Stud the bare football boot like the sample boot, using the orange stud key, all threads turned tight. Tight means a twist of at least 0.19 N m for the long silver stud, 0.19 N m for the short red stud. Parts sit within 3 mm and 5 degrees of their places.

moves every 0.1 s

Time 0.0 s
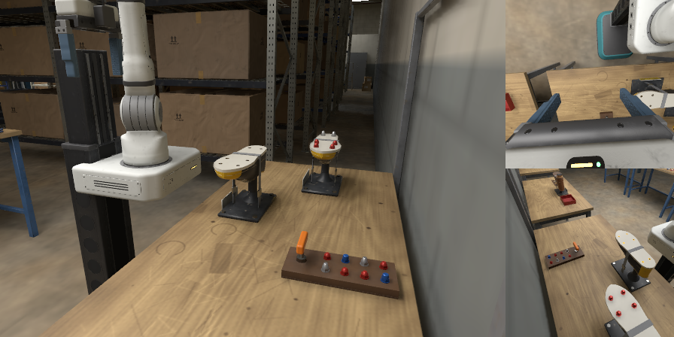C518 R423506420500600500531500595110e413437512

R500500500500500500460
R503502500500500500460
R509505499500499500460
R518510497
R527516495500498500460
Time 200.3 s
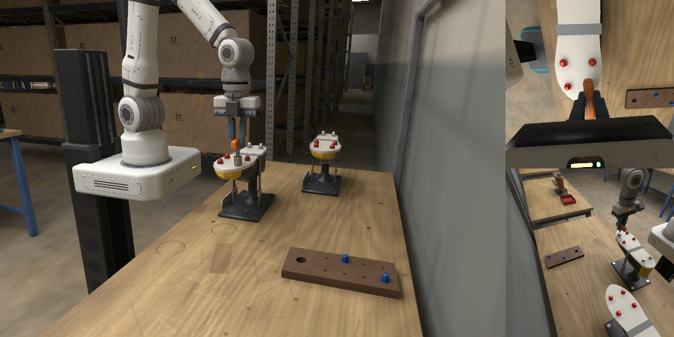C518 R491553461500600500594500465015e428439502

R499500500500528501500
R500500500500521501500
R499500500500519501500
R499499500500517500500
R499499500500515500500
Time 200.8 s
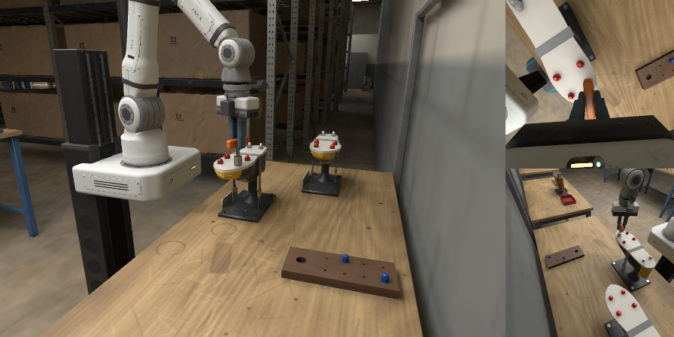C518 R491553461500600500571500430015e428439502

R499499500500514500500
R499499500500514500500
R499499500500514500500
R499499500500513500500
R499499500500510500500
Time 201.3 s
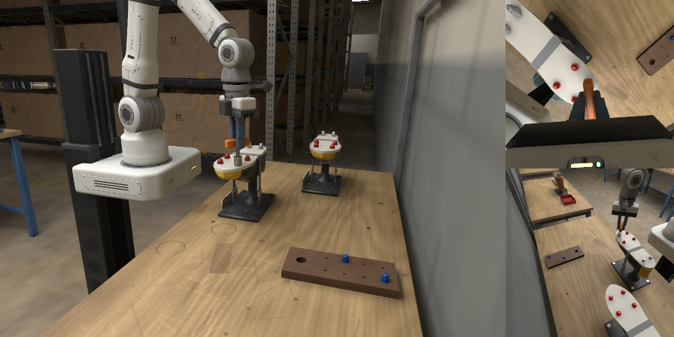C518 R491553461500600500554500416015e428439502

R499499500500507500500
R500499500500499500500
hold
hold
R500500500500500500500
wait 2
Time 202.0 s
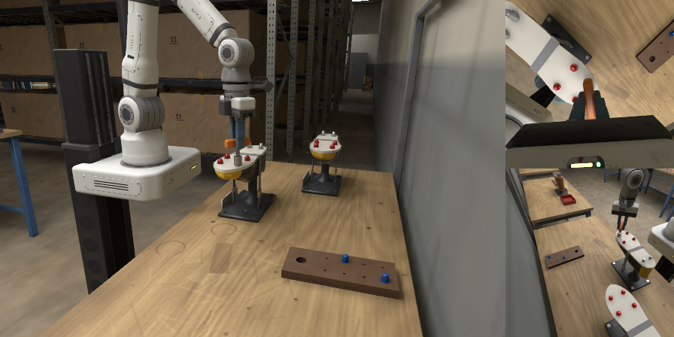C518 R491553461500600500550500413015e428439502

R500495500500499500500
R500490500500496500500
R500486500500480500500
R500485500500461500500
R499489500500450500500
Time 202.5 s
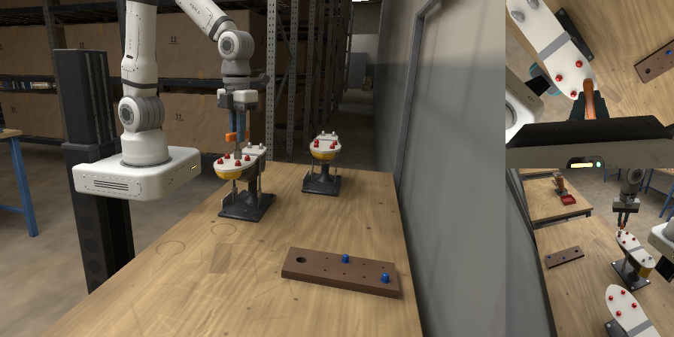C518 R491548461500600500573500432015e425438504

R498496501500448500500
R497500501500448500500
R496500501500448500500
R494499502500448500500
R492499503500448500500
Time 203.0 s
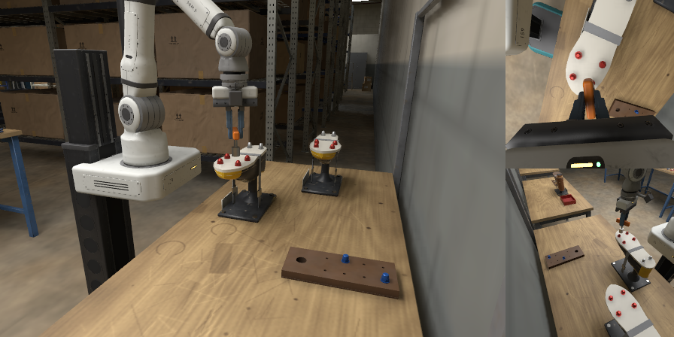C518 R489547462500600500598500521015e423438505

R492500503500448500500
R491500503500448500500
R491500503500447500500
R490500503499447500500
R491499503499448500500
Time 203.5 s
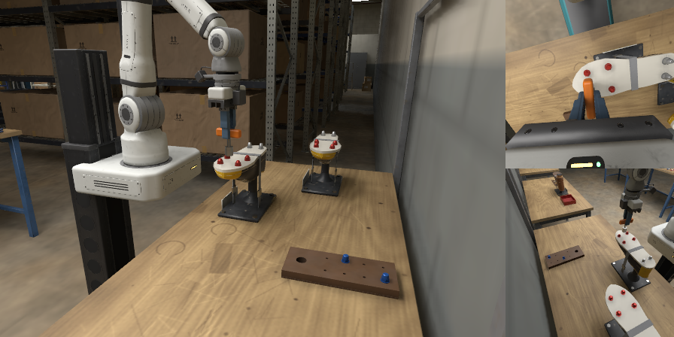C518 R484547464500600500538500593015e420437507

R491499503500448500500
R491500503500448501500
R492500503500448500500
R493500503500447500500
R494500502500447500500
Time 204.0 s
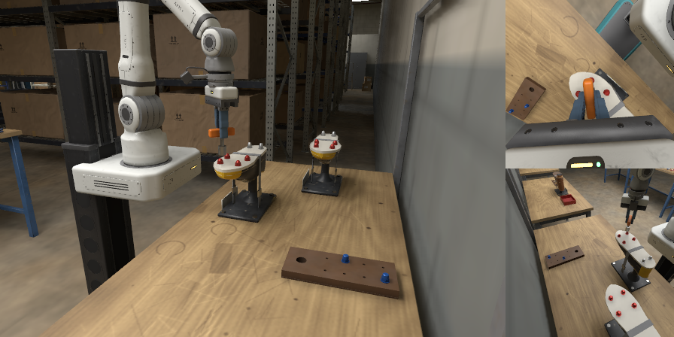C518 R480547465500600500445500584015e416437509

R496499501500448500500
R497499501500449500500
R498504500500456500500
R500510500500467500500
R500511500500481500500
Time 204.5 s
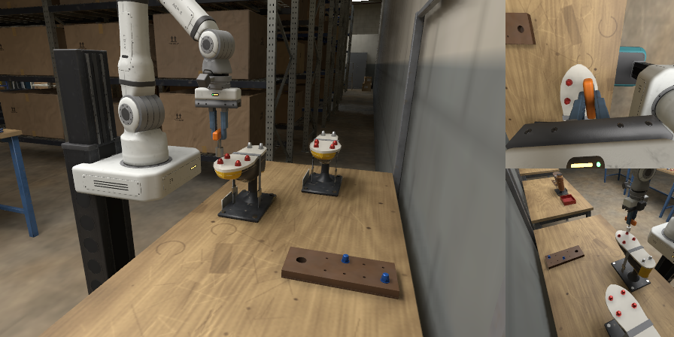C518 R478548466499600500402499520015e416437509

R500508500
R500505500
R500505500
R500504500
R500503500
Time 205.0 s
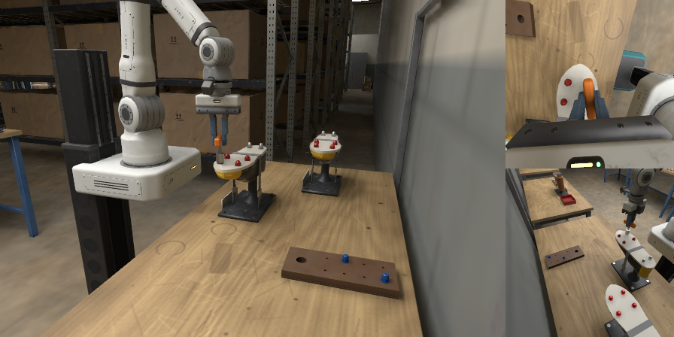C518 R478553466500600500400500509015e418437508

hold
R500501500
hold
hold
R500499500500521500500
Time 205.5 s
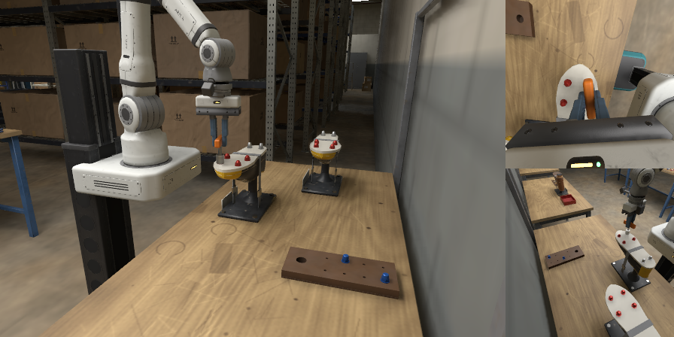C518 R478553466499600500400499509015e419437508

R500499500500543500500
R499500500500552500500
R499500500500553500500
R499500500500554500500
R500500500500553501500
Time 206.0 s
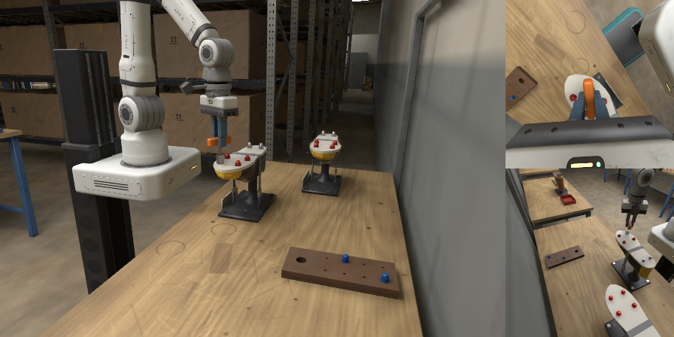C518 R478553466500600500445500584015e418437508

R500500500500553501500
R500500500500553500500
R499500500500553500500
R500500500500554500500
R500500500500554500500
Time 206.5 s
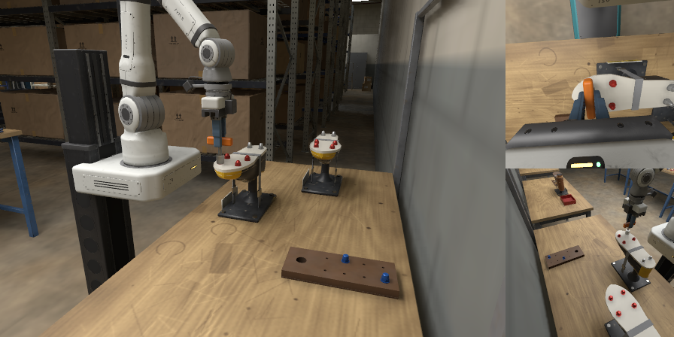C518 R478553466500600500540500592015e419437508

R500499500500553500500
R500499500500553500500
R500500500500553500500
R500500500500553500500
R500500500500553500500
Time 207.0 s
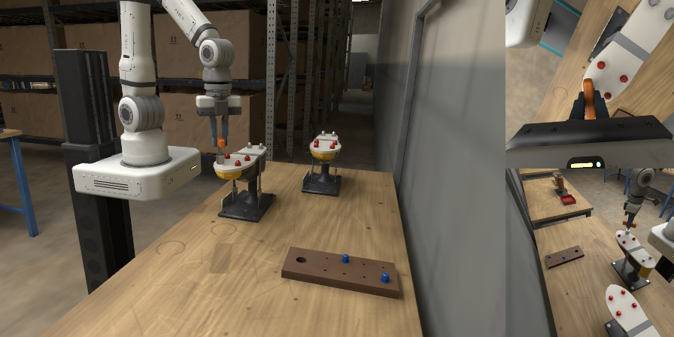C518 R478553466500600500596500528015e419437508

R500500500500554500500
R499500500500551499500
R499500500500540499500
R500499500500528500500
R500499500500521501500
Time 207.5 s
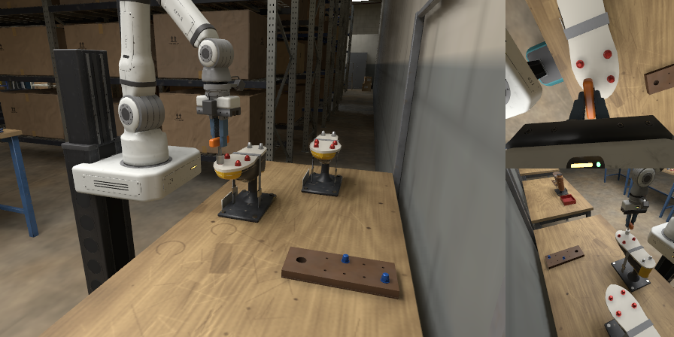C518 R478553466501600500584499445015e418437508

R500499500500519500500
R499500500500517500500
R500500500500515500500
R500500500500514500500
R500500500500514500500
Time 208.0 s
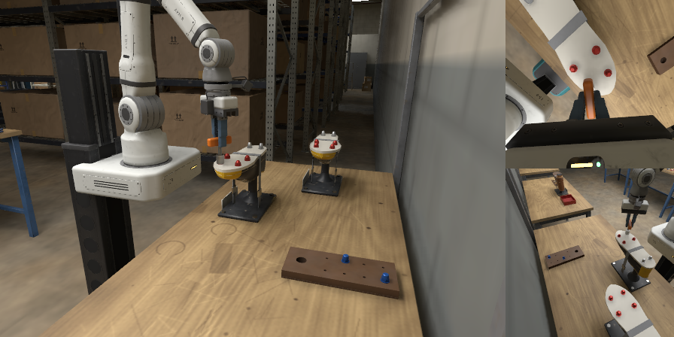C518 R478553466500600500560500420015e418437508

R499500500500514500500
R499500500500513500500
R499500500500510500500
R499500500500507500500
R500500500500498500500
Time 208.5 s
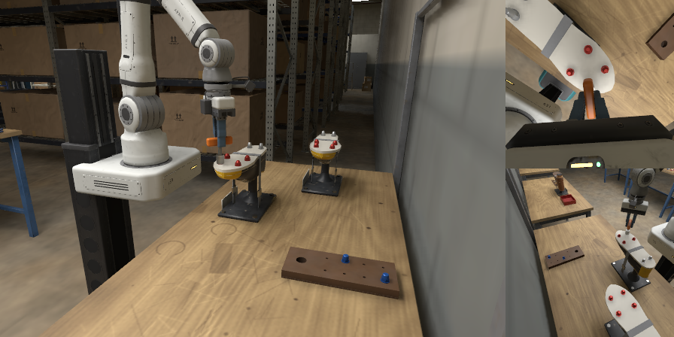C518 R478553466500600500544500410015e418437508

hold
hold
R500499500
hold
R500498500
R500494500500499500500
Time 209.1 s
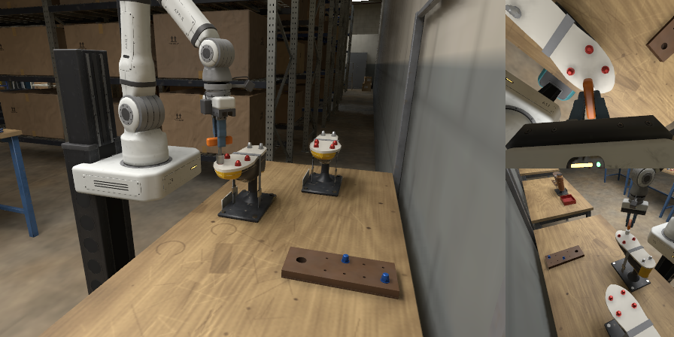C518 R478553466500600500547500412015e418437508

R500489500500492500500
R500485500500473500500
R500485500500455500500
R500491501500447500500
R500497502500445500500
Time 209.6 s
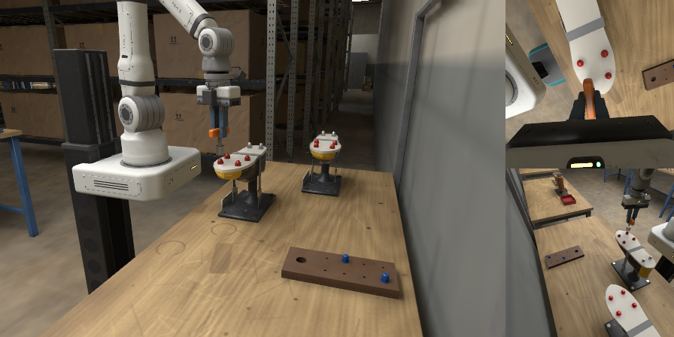C518 R478547466501600500587499451015e415437511

R501500504500445500500
R502500506500445500500
R502500507500445500500
R502500508500445500500
R502499508500446500500
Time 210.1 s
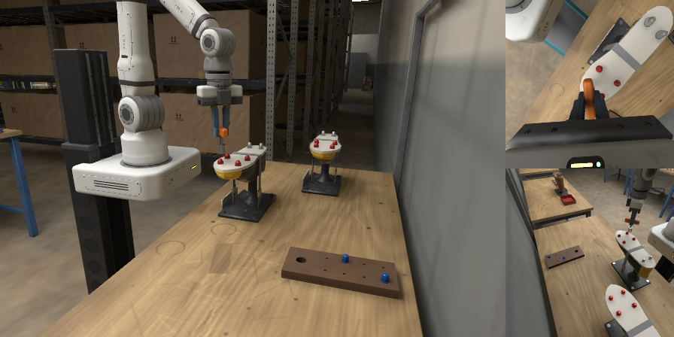C518 R479547469500600500587499549015e414437511

R503499509500446500500
R503500510500445500500
R503500510500445500500
R503499510500445500500
R503499509500445500500
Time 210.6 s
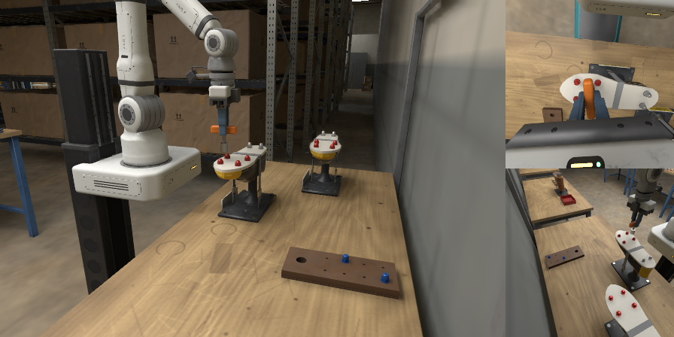C518 R481547474500600501505499600015e413437512

R502500509500445500500
R502500508500445499500
R502500507500445499500
R502500506500445500500
R501500504500445500500
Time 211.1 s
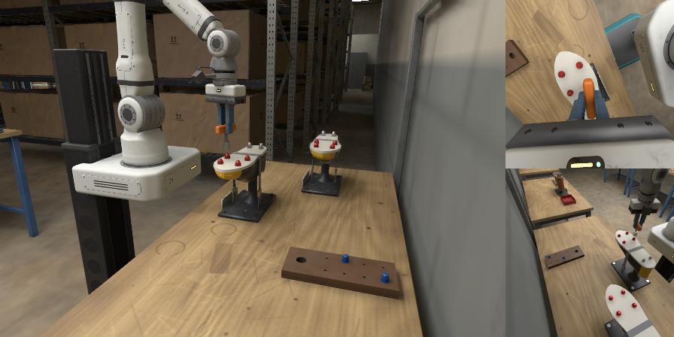C518 R482547478500600500417500556015e412437512

R501501502500448500500
R500505501500458500500
R500510500500470500500
R500510500500484500500
R500507500
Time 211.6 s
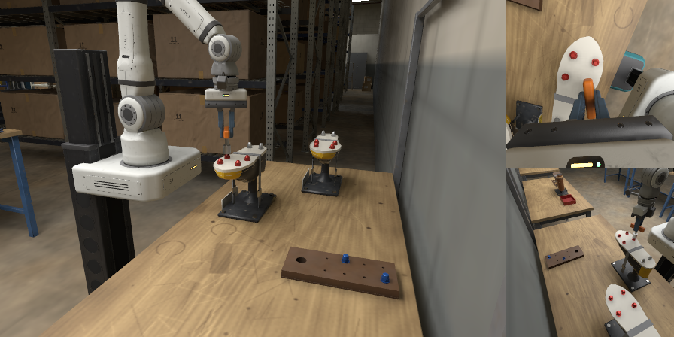C518 R482550479499600500400499493015e415437511

R500505500
R500504500
R500504500
R499503500
hold
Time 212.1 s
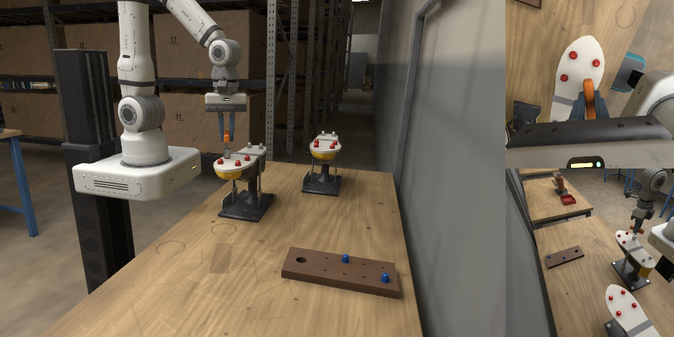C518 R482553479500600500400500493015e416437510

hold
R500500500
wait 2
R500500500
R500501500
hold
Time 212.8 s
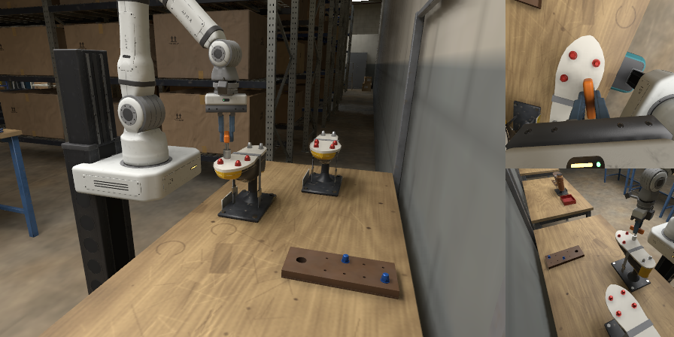C518 R482553479499600500400499493015e416437510

hold
R500499500500503500500
R500499500500521500500
R500500500500541500500
R500500500500551500500
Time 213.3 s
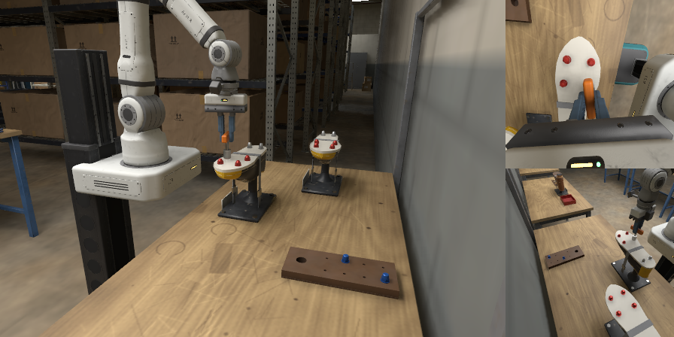C518 R482553479500600500403500523015e416437510

R500500500500553500500
R500500500500554500500
R500500500500553500500
R500500500500553500500
R500500500500553500500
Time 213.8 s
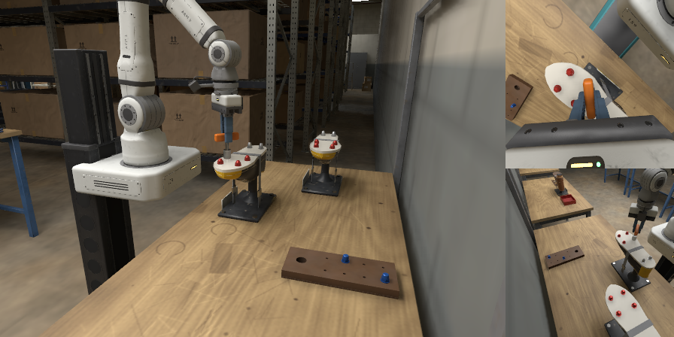C518 R482553479500600500465500594015e416437510

R500500500500554500500
R500500500500554500500
R500500500500553500500
R500500500500553500500
R500500500500553500500
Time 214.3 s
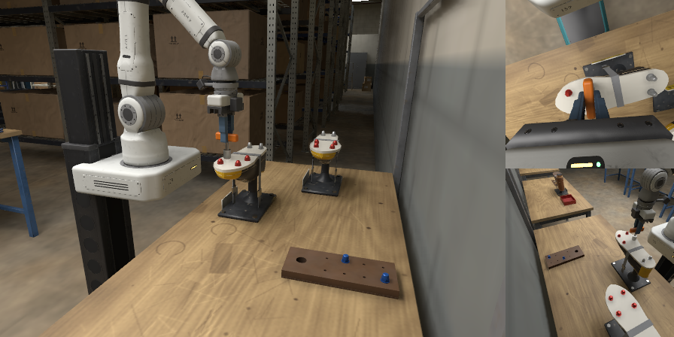C518 R482553479500600500559500581015e416437510

R500500500500553500500
R500500500500553500500
R500500500500554500500
R500500500500554500500
R500500500500551500500
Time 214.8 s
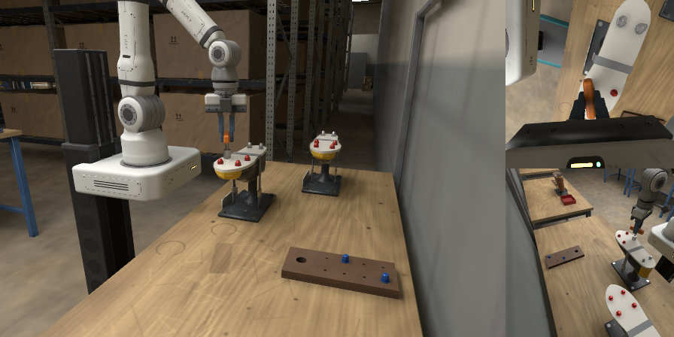C518 R482553479500600500600500495015e416437510

R500500500500539500500
R500500500500527499500
R500500500500522499500
R500500500500520500500
R500500500500517500500
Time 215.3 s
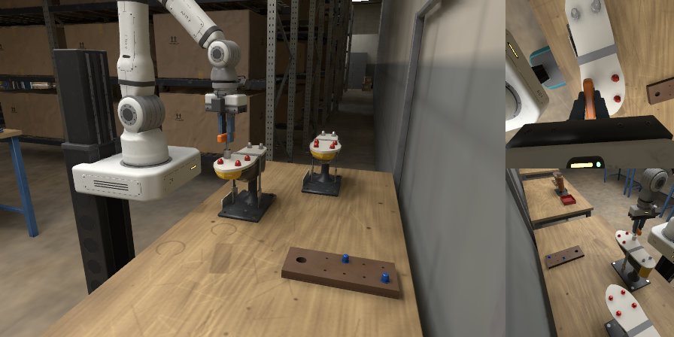C518 R482553479500600500583500444015e416437510

R500500500500515500500
R500500499500514500500
R500500499500513500500
R500500500500513500500
R500500500500513500500
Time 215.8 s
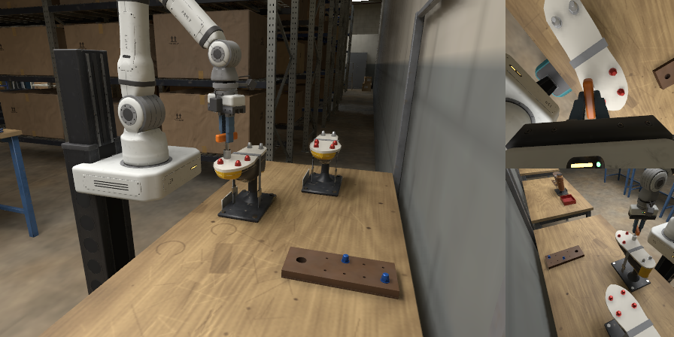C518 R482553479500600500566500425015e416437510

R500500500500511500500
R500500500500508500500
R500500500500498500500
hold
hold
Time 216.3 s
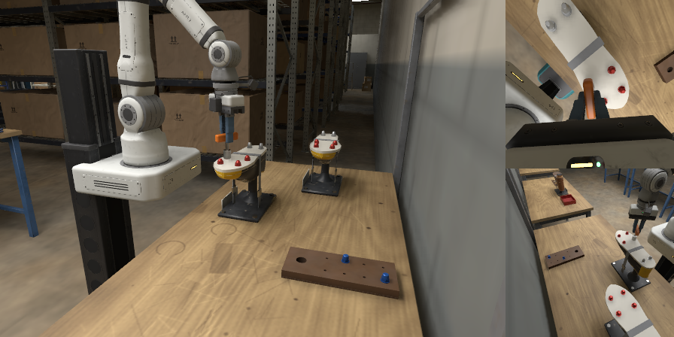C518 R482553479500600500561500421015e416437510

hold
hold
R500494500500498500500
R500488500500493500500
R500485500500476500500
R500485500500458500500
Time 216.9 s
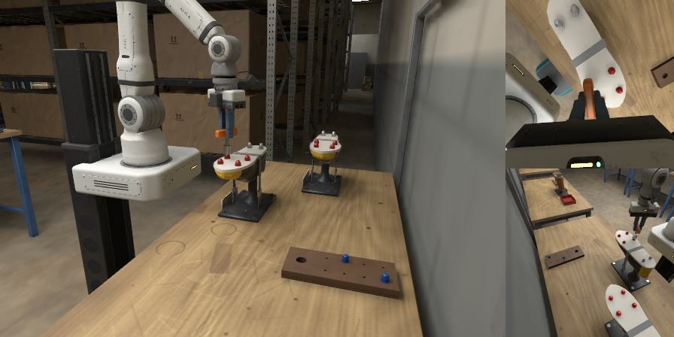C518 R482549479500600500573500432015e414437511

R501490500500449500500
R502496499500447500500
R504500498500447500500
R506500498500447500500
R507500498500447500500
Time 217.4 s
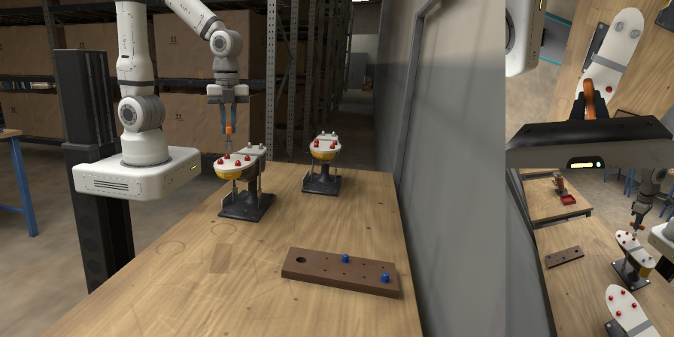C518 R484547478500600500598500521015e414437511

R508500497500447500500
R510500496500447500500
R511500496500447500500
R511499496499447500500
R510499496499447500500
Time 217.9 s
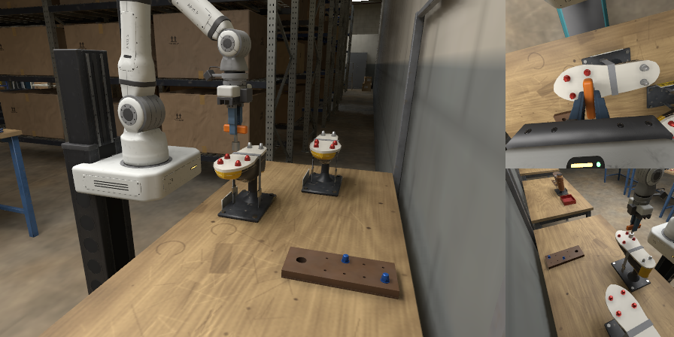C518 R489547476500600500536500593015e419437509

R511499496500447500500
R511500496500447500500
R510501496500447500500
R509500497500447499500
R507499498500447499500
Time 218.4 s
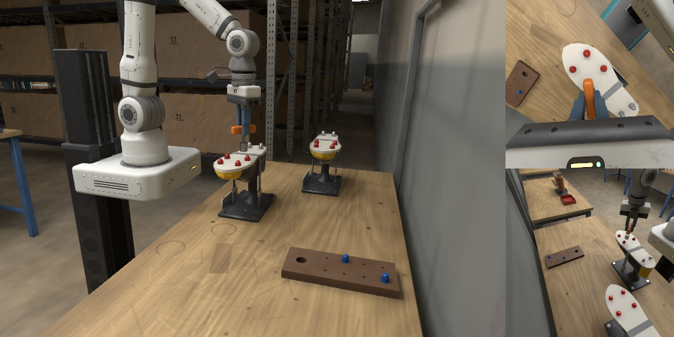C518 R494547475500600500451500587015e424438507

R506499498500447500500
R505499498499447500500
R503501498499449500500
R501506500500458500500
R500510500500470500500
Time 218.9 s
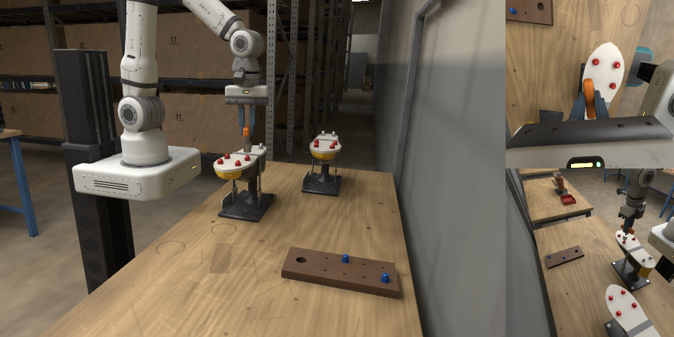C518 R497548474500600500400500504015e426438506

R500510500500484500500
R500507500500494500500
R500505500
R500505500
R500504500
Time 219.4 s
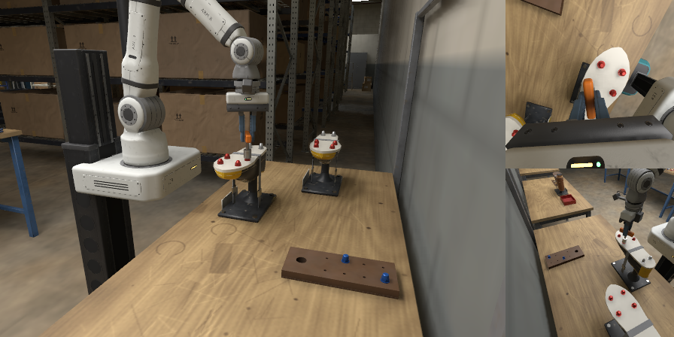C518 R497552474500600500401500490015e429438505

R499503500
hold
R500500500
hold
hold
R500500500500522500500
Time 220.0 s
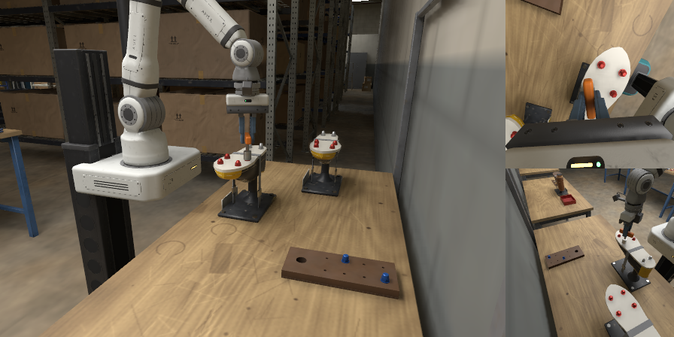C518 R497553474500600500400500493015e429438505

R500500500500544500500
R500500500500552500500
R500500500500553500500
R500500500500553500500
R500500500500553500500
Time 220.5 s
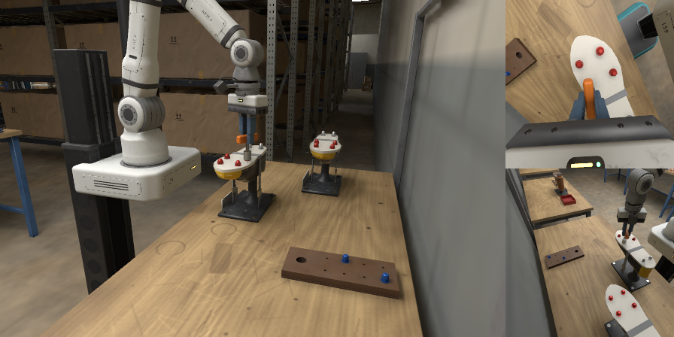C518 R497553474500600500437500578015e429438505

R500500500500553500500
R500500500500553500500
R500500500500553500500
R500500500500554499500
R500500500500554499500
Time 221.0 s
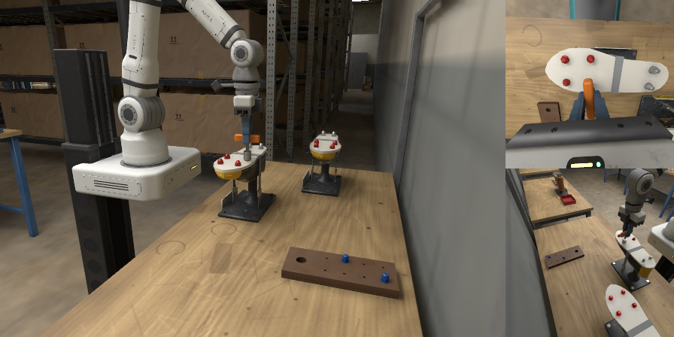C518 R497553474500600500521500598015e429438505

R500500500500553500500
R500500500501553500500
R500500500500553500500
R500500500500553500500
R500500500500553500500
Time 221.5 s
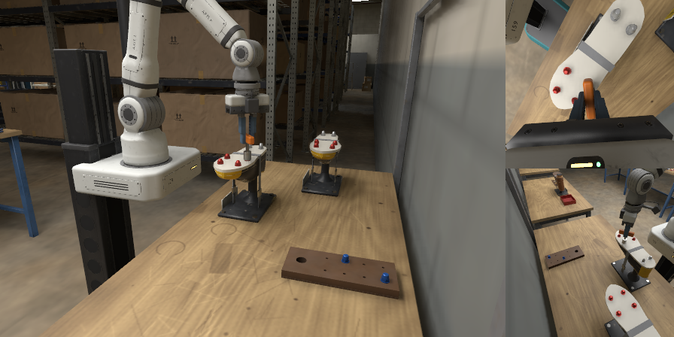C518 R497553474500600500596500527015e429438505

R500500500500554500500
R500500500500551500500
R500500500500540500500
R500500500500528500500
R500500500500521500500
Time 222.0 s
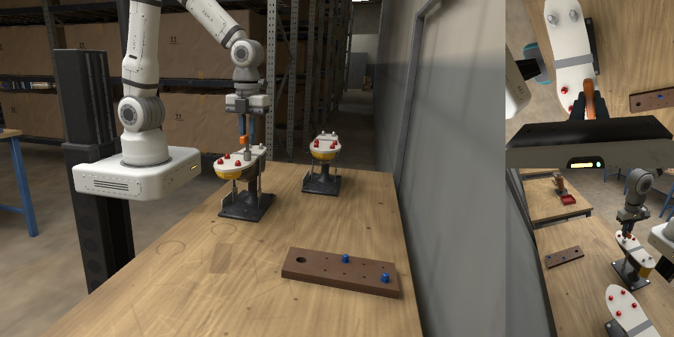C518 R497553474500600500590500455015e429439504

R500500500500519500500
R500500500500517500500
R500499500500515500500
R500499500500514500500
R499499500500514500500
